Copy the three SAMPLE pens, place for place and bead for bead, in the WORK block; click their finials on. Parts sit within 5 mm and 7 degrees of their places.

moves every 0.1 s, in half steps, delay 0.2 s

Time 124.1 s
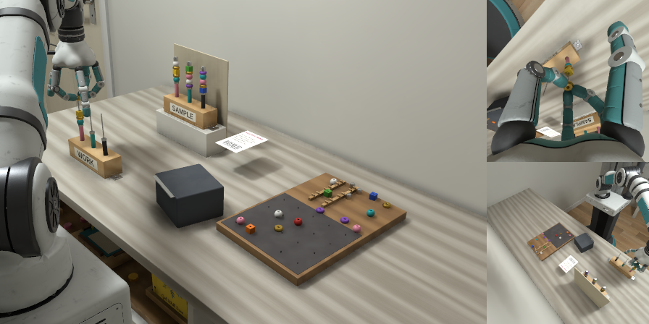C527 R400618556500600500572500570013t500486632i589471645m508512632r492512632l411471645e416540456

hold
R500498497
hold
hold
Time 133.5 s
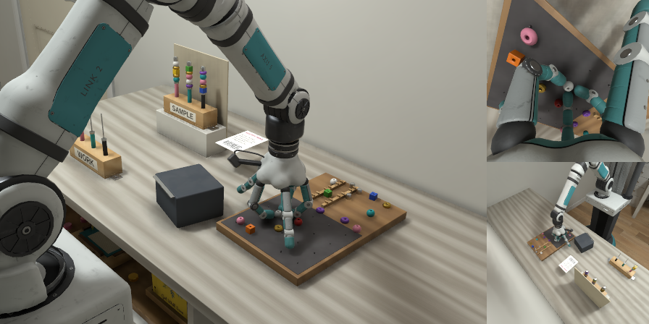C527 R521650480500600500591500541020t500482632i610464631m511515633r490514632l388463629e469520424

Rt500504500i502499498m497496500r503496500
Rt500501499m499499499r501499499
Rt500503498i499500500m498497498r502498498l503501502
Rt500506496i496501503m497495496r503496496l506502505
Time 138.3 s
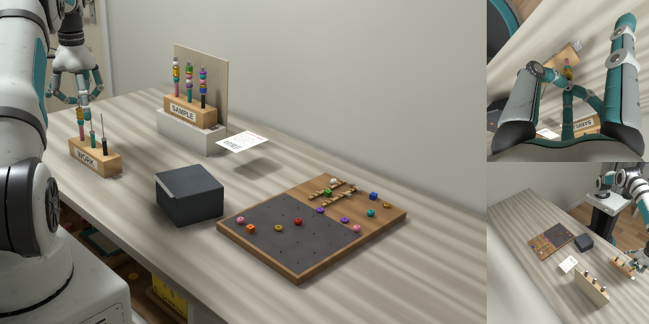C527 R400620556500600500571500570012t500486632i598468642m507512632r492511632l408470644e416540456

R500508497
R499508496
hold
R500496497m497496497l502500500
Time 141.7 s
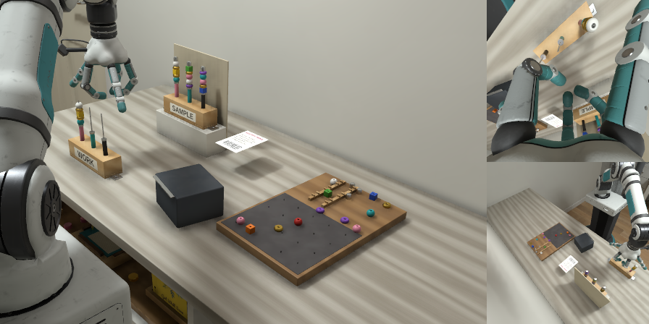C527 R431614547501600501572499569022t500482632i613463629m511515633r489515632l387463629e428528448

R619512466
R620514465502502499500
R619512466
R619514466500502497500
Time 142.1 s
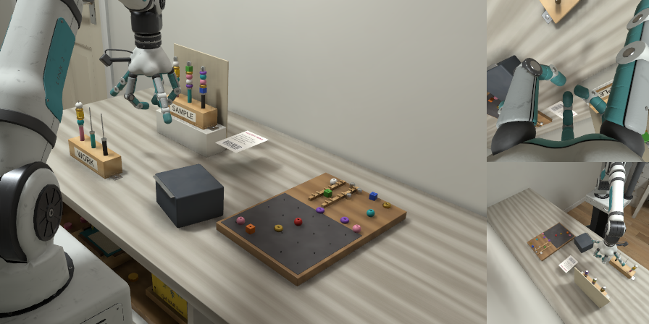C527 R458617540501600502573498568022t500482632i612464630m511515633r489515632l387463629e438524443

R619516466i502499498
R618518465500502497500
R618518465
R619518466502502499500i500500499
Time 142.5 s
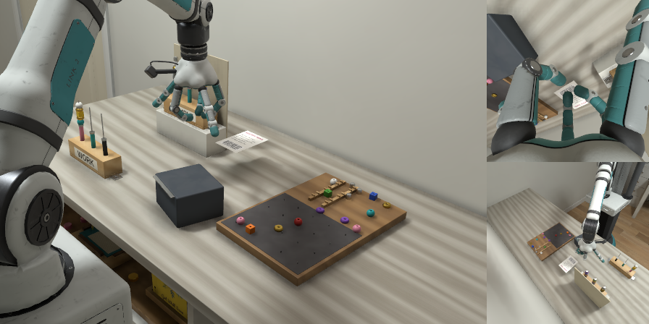C527 R484622533502600502574497567022t500482632i613464629m511515633r489515632l387463629e449524441

R617518468502502499500
R617520468500502497500
R617522468502504496500i503499497
R617522468i504499496
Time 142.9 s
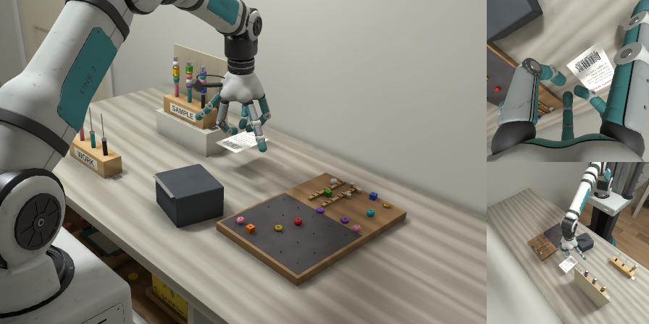C527 R507626527503600503575496566022t500482632i609465632m511515633r489515632l387463629e460528440

R618522465i504499496
R618526465502502499500i504499496
R617528468
R615528469502502496500
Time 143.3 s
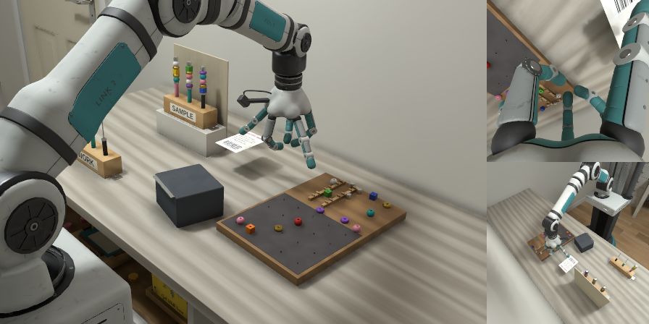C527 R534632520504600504576495565022t500482632i610465632m511515633r489515632l387463629e473537440

R610530468
R599528470
R586526475502502499500
R560520481
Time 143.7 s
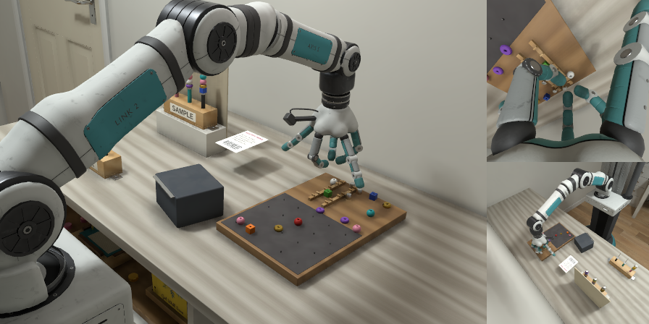C527 R558639513505600504577494564022t500482632i611464631m511515633r489515632l387463629e485552439

R535512487
R515502494
hold
hold
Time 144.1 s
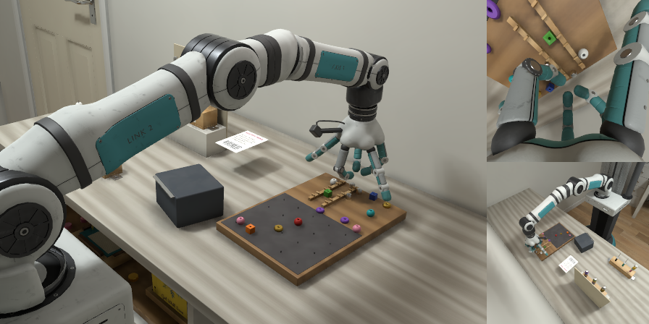C527 R568642510505600505577493563022t500482632i611464631m511515633r489515632l387463629e491561439

hold
hold
R497512507
R498524514
R498530511
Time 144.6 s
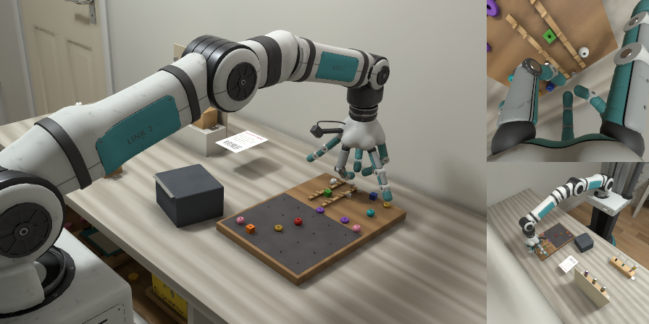C527 R567644512505600505577493563022t500482632i611464631m511515633r489515632l387463629e491563439

R499526506502500499500
R498522501
R497520500
R499512498
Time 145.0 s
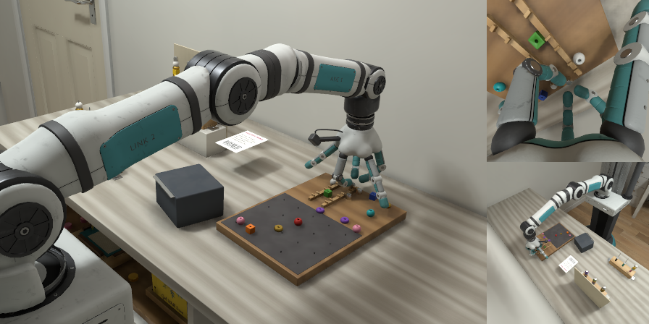C527 R567650514505600505577492563022t500482632i611464631m511515633r489515632l387463629e491568441

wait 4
Rt500501500i502499498m499498500r501499500
Rt500504500m497496500r503496500
hold
Rt500504500m497496500r503496500
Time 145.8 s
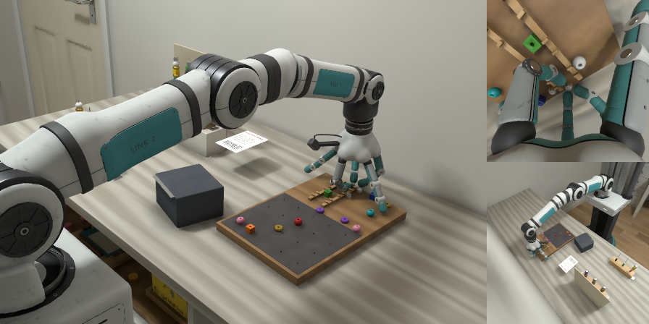C527 R567651514505600505577492563020t500482632i611464631m510514633r489515632l387463629e491569441

Rt500504501m497496500r503496500
Rt500504501m497496500r503496500
Rt500499500m500499500r503496500
Rt500499499r503496499
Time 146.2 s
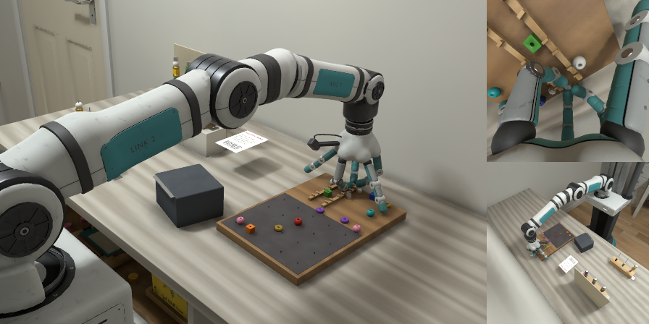C527 R567651514506600505577492563010t500487633i611464631m507510633r492510633l387463629e491569441

Rt500506496i501500499m496495496r503496496l502500502
Rt500512492i498501502m493492492r505494493l506502505
R498496497i494502505
R499480498t500510493i493502506m494492493l506502505
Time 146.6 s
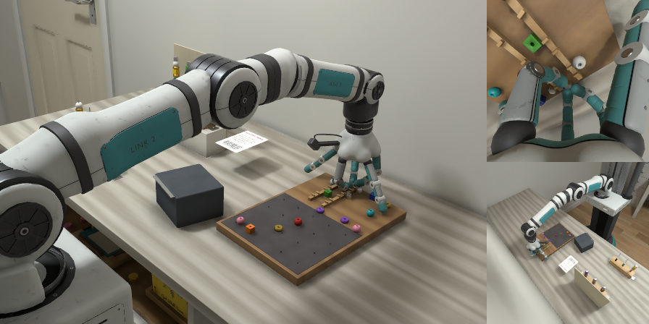C527 R567651514505600505577492563007t500487632i610464632m507509633r494508633l388463630e491569441

R496462498i493502505l506502505
R474444501i494502504l506502505
R445434510i496501503l506502504
R417432518t500510492i494502504m494491492r505493493l506502504
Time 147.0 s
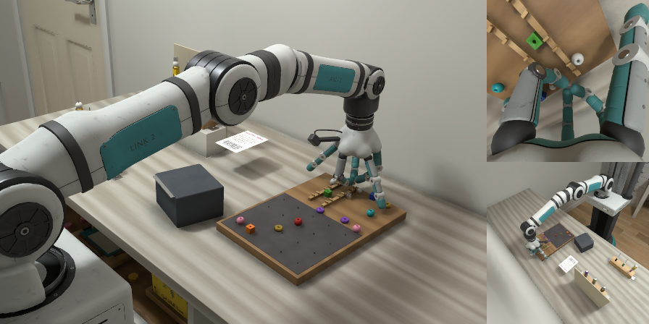C527 R567646514506600505577492563007t500488633i603467638m507509633r493509633l395466636e489562441

R399440521498498501500m495492493l506502504
R389446523i498501501m494491492l507502504
R386454523498498501500t500512491i498500501m493490491r506492492
R384458524t500513489i498500501m493489490r507491491
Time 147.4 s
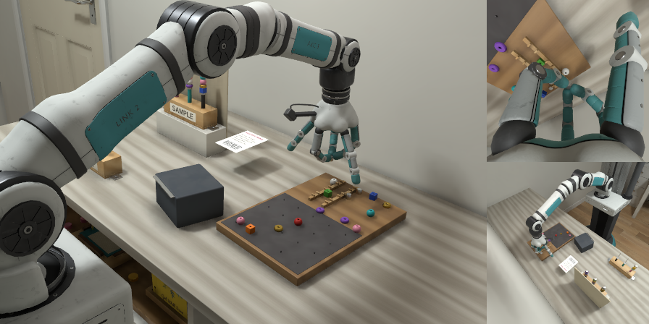C527 R547632519506600505577492564007t500488633i597469642m507509633r493509633l402468641e477542440

R384460524l504501502
R383464525500498503500i498501501l504501502
R383466525t500512490i498501501m493490491r505491492
R383468525498498501500t500511491i498501501m493491492r504492493l503501501
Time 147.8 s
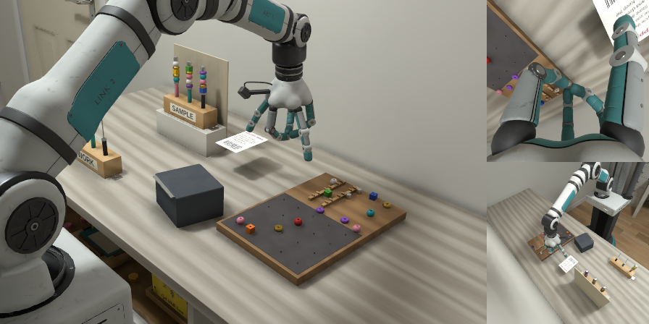C527 R522623525506600505576493565007t500488633i595469643m508509633r494509633l408470644e464530439

R383470525i498501501m493490491
R380474525501498502500t500510492i498501501m494492493r503493494
R380476525501498502500i498501501
R380478525500498503500
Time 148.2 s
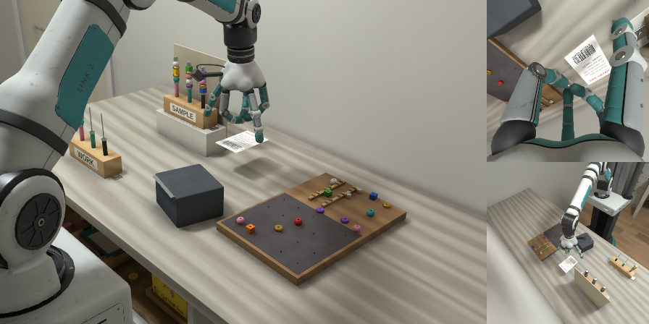C527 R495617531505600504575493566007t500488633i593470644m508509633r494509632l412471645e452523439

R381480526500498503500i498500501m493491492r504493494
R380484525498498501500m494492493
R380484525
R380486525501496502500
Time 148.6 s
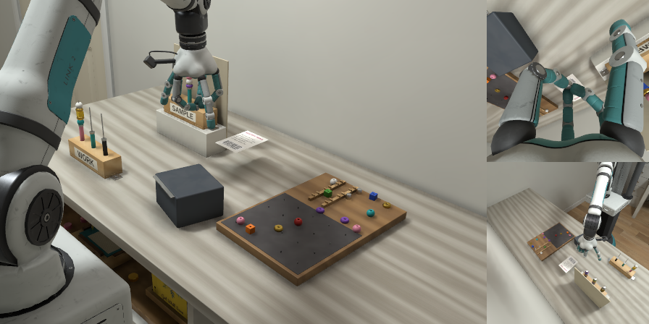C527 R468613538505600504574494567007t500488633i591470645m508509633r494509632l412471645e441521440

R380490525
R378494526r503494495l499500500
R379498528500498503500
R380502525
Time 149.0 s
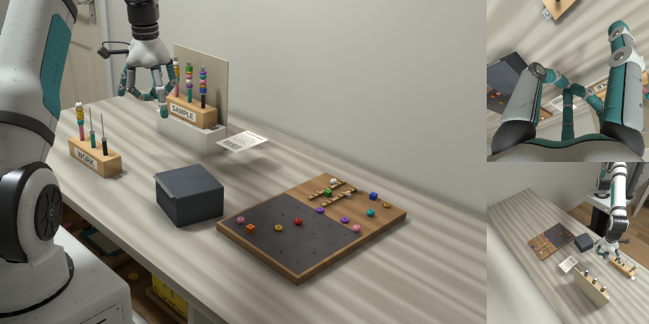C527 R438611545504600504573494568007t500488633i590470645m508509633r494509632l411471645e431523443

R382508524m493491492r504493494
R390514522500498500500m494492493r503494495
R405516522
R429514514501498502500
